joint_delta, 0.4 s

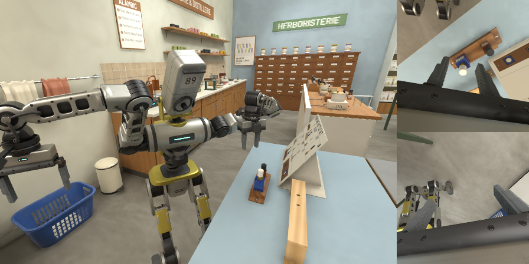R joints 139 -12 100 100 43 85 99, 306 -460 253, 0 0 -100, 0 -100 0, 110. L joints 149 77 -108 135 128 -107 56, 239 273 211, 0 0 -100, 11 99 0, 50. Torso joints 345. Base. Camera 855 -219 563, -87 35 -35, 38 92 -3

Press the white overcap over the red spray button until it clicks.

done
